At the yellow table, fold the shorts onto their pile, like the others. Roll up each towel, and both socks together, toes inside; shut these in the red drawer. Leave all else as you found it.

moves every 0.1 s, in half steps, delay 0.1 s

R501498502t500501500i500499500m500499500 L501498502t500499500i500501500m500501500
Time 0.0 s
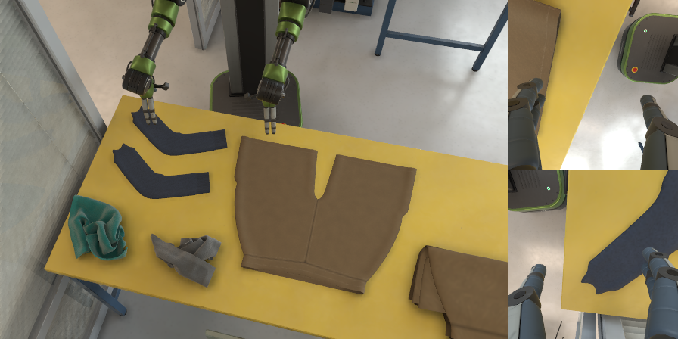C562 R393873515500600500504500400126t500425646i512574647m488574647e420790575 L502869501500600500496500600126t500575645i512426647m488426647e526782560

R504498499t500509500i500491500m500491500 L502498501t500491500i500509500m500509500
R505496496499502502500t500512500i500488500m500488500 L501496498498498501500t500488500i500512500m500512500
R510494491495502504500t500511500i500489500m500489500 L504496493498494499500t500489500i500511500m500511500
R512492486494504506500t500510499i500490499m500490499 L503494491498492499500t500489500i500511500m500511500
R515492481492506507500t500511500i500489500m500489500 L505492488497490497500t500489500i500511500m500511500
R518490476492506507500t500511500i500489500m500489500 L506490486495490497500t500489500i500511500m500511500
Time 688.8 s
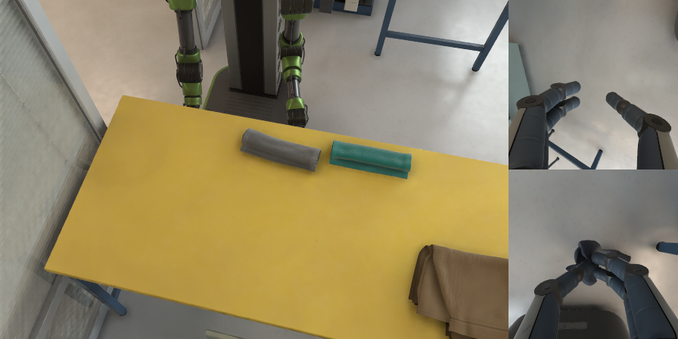C562 R430999512491597476401492508000t500493645i512506647m488506647e418906585 L525977519489589455522546586034t500526645i512475647m488475646e526909614

R477490517485466514500 L449510513509468504500
R477488517485466514500 L449510513511468507500
R477486517488466515500 L447510514513466509500
R478484521489466516500 L447510514514466510500
R478482521489466516500 L447512517515466512500
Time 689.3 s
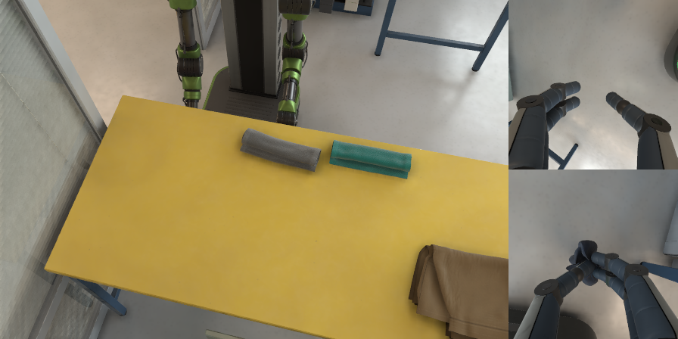C562 R425999515488593464403482484000t500493645i512506647m488506647e418909595 L514979521496592461498539592034t500526645i512475647m488475646e530910611

R477482524489468516500 L447512517516466514500
R479480523491468515500 L446512520516466514500
R479478527491468515500 L445512518516468514500
R479476527492468517500 L445510518514468515500
R479476530492468517500 L445512521513468513500
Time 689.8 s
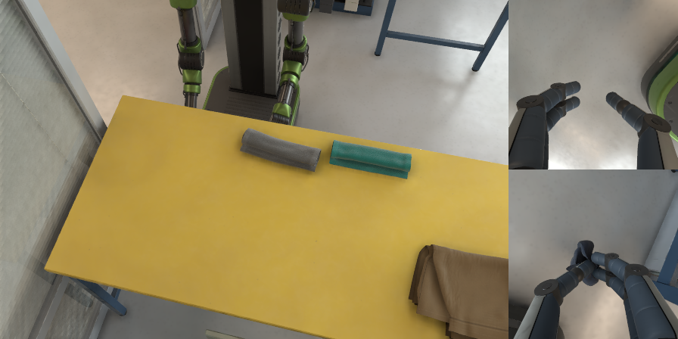C562 R420999520488588455412469464000t500493645i512506647m488506647e418911607 L503982525495595470472528592034t500526645i512475647m488475646e531910608

R479474530492470517500 L445512521514468510500
R480474532495470518500 L445512521513470509500
R479472534495470518500 L443510522513472509500
R480470536495470518500 L445510525511472507500
R480468536495470518500 L444510528510472505500
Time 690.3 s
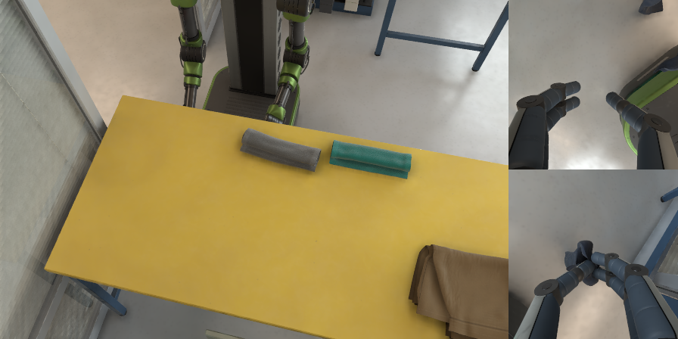C562 R415999527488585448427457447000t500493645i512506647m488506647e419912618 L491985529495597478451517586034t500526645i512475647m488475646e532911606

R480466539497472518500 L448510533510472505500
R480466539500472519500 L447510536510472505500
R479464542500472519500 L447510540510472505500
R481464541500472519500 L447510543511474503500
R480462543500474519500 L447510547511474503500
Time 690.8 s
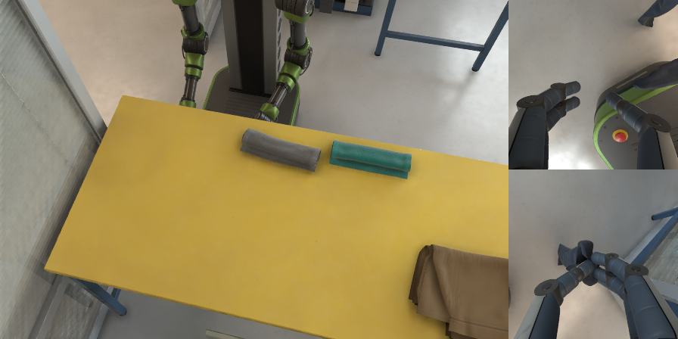C562 R411999535489582444445448434000t500493645i512506647m488506647e421911629 L480987537497599484434510575034t500526645i512475647m488475646e534911605

R480460543500476519500 L449510551511474503500
R479460546502476518500 L449510554511474503500
R481460545503476517500 L450510555513474501500
R482460542503478517500 L450510555513474501500
R484462538502482515500 L452510556513476501500
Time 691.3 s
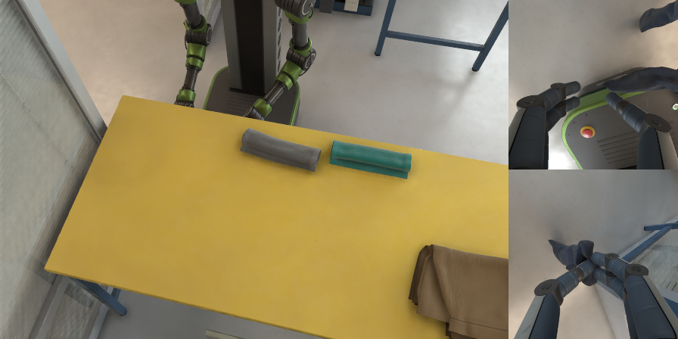C562 R407999543489582443463444426000t500493645i512506647m488506647e424909638 L470989546499600491422504563034t500526645i512475647m488475646e537910604

R485466536504484514500 L458510553510478501500
R487470532503486512500 L462508548507480500500
R489474528504488510500 L467506542507484500500
R492478524504490510500 L472504534507486500500
R491480520503492508500 L478504528504490500500
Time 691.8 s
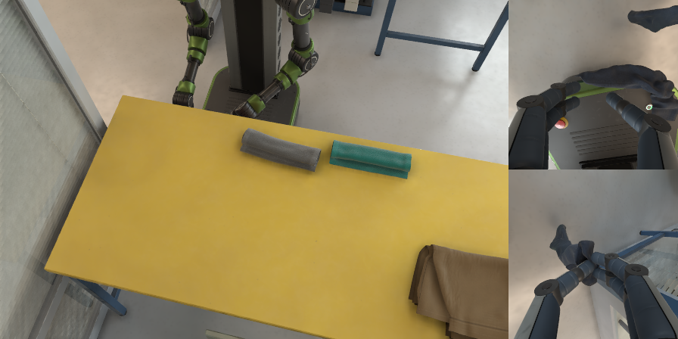C562 R404992550488582444476443422000t500493645i512506647m488506647e426907645 L461991556500600498414501551034t500526645i512475647m488475646e539910602

R494484513501494506500 L482502521504492500500
R496490509 L490502514
hold
R499498503 L499500503
hold
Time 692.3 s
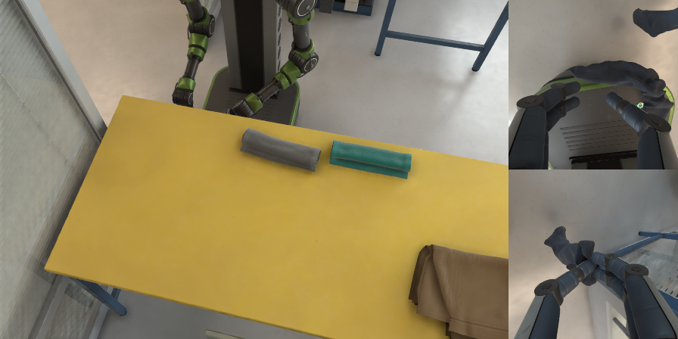C562 R403990552487582444481443420000t500493645i512506647m488506647e427906648 L458992560500600500412500547034t500526645i512475647m488475646e539910601

hold
hold
hold
hold
hold
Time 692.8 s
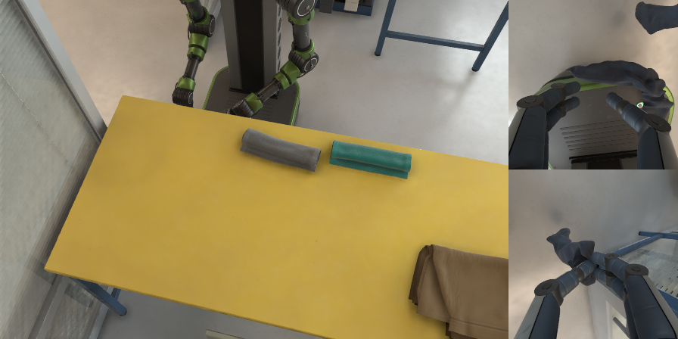C562 R403990552487582444481443420000t500493645i512506647m488506647e427906648 L458992560500600500412500547034t500526645i512475647m488475646e539910601

hold
hold
hold
hold
hold
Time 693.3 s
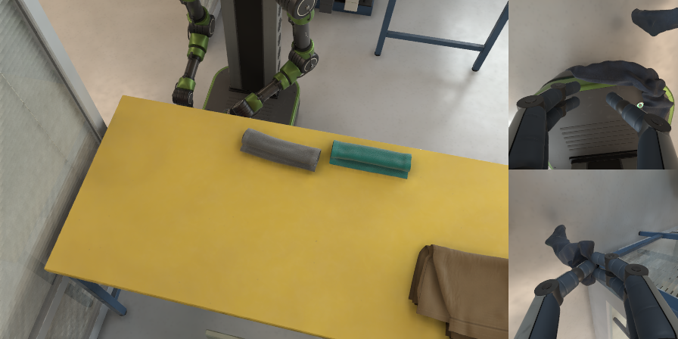C562 R403990552487582444481443420000t500493645i512506647m488506647e427906648 L458992560500600500412500547034t500526645i512475647m488475646e539910601

hold
hold
hold
hold
hold
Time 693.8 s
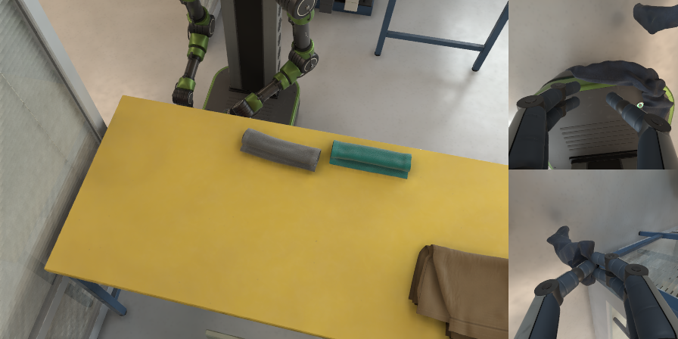C562 R403990552487582444481443420000t500493645i512506647m488506647e427906648 L458992560500600500412500547034t500526645i512475647m488475646e539910601

hold
hold
hold
hold
hold
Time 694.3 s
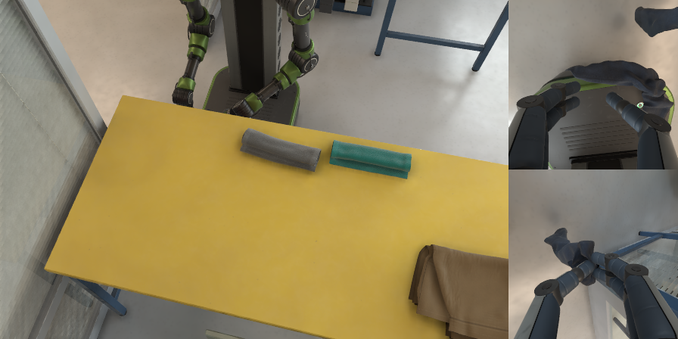C562 R403990552487582444481443420000t500493645i512506647m488506647e427906648 L458992560500600500412500547034t500526645i512475647m488475646e539910601

hold
hold
hold
hold
hold
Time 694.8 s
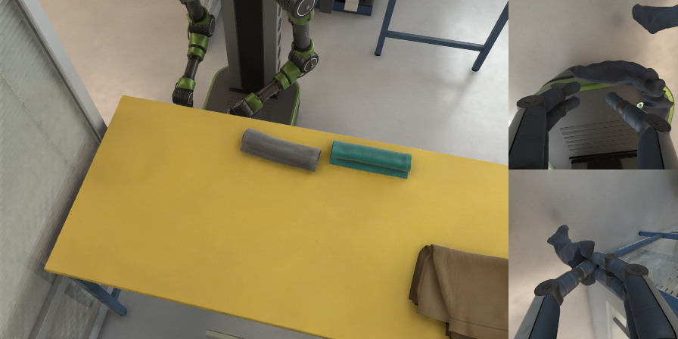C562 R403990552487582444481443420000t500493645i512506647m488506647e427906648 L458992560500600500412500547034t500526645i512475647m488475646e539910601

L500500500
L498504501
L497506499
L497510499
L494510499500502500500
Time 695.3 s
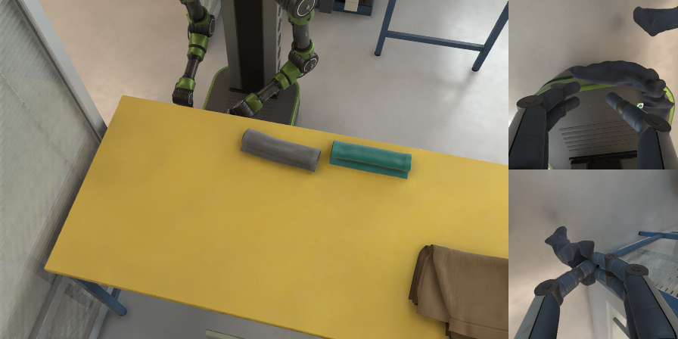C562 R403990552487582444481443420000t500493645i512506647m488506647e427906648 L458993560500600500412500547034t500526645i512475647m488475646e539911601

L494512499
L494514499
L497514499498502501500
L497514499
L497514499
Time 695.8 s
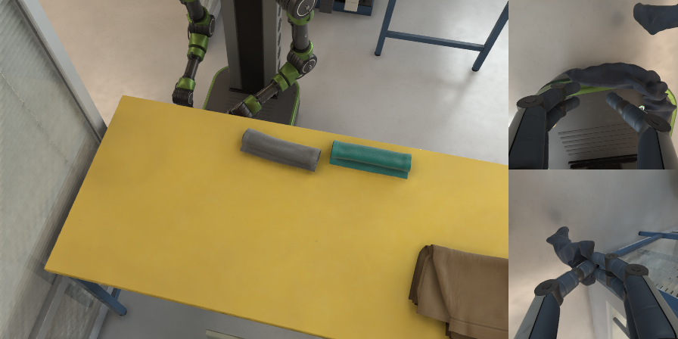C562 R403990552487582444481443420000t500493645i512506647m488506647e427906648 L457995559500600500412500548034t500526645i512475647m488475646e538911600

L496514500500502500500
L496514500
L496514500
L496512498
L497512499
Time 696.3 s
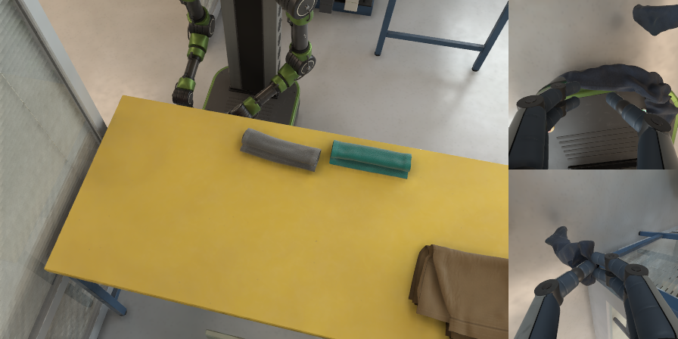C562 R403990552487582444481443420000t500493645i512506647m488506647e427906648 L456998559500600500413500549034t500526645i512475647m488475646e536911599

L497514499500502500500
L498514501
L498514501
L500514500
L499514498
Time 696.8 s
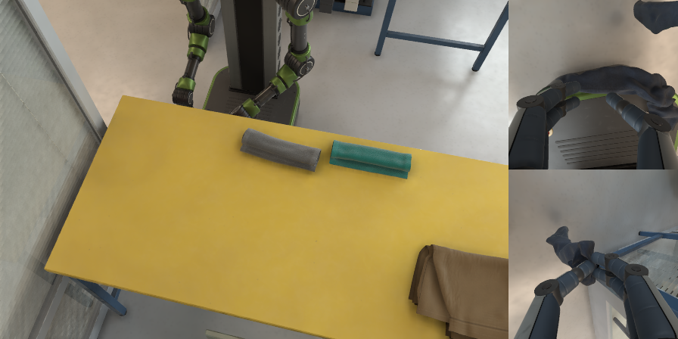C562 R403990552487582444481443420000t500493645i512506647m488506647e427906648 L456999559500600500413500550034t500526645i512475647m488475646e534911597

L500514500
L500514500
L500514500
L500514500
L500514500
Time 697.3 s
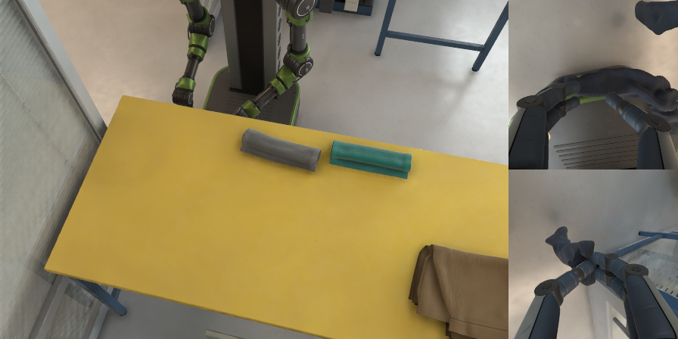C562 R403990552487582444481443420000t500493645i512506647m488506647e427906648 L455999559500600500413500550034t500526645i512475647m488475646e533911597

L500514500
L501514502
L500514500
L500514500
L500514500
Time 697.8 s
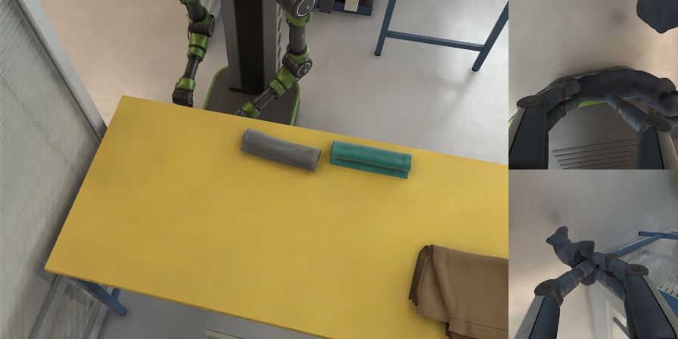C562 R403990552487582444481443420000t500493645i512506647m488506647e427906648 L455999559500600500413500550034t500526645i512475647m488475646e532912596

L500514500
L500512500
L500510500
L500506500
hold
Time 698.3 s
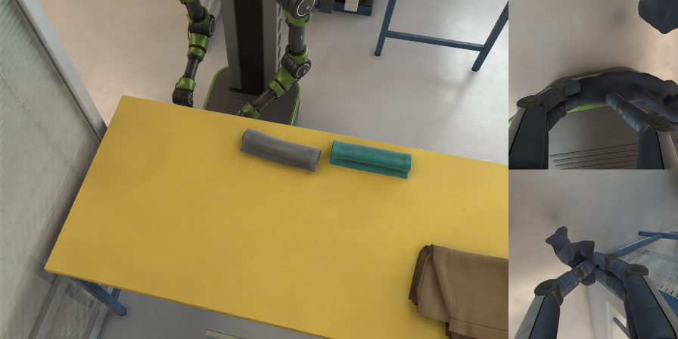C562 R403990552487582444481443420000t500493645i512506647m488506647e427906648 L455999559500600500413500550034t500526645i512475647m488475646e531912595

hold
L501500502
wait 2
Lt500496501i500505500m500504501
L500502500m500504501
Lt500496500i500505500m500505500
Lt500494500i500506500m500506500
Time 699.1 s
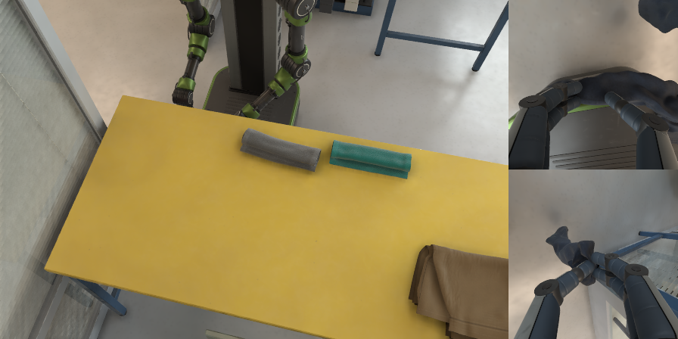C562 R403990552487582444481443420000t500493645i512506647m488506647e427906648 L455999559500600500413500550028t500523646i512478647m488478647e531912595

Lt500494500i500505500m500506500
Lt500495500i500506500m500506500
Lt500495500i500506500m500506500
Lt500494500i500506500m500506500
Li500506500m500506500
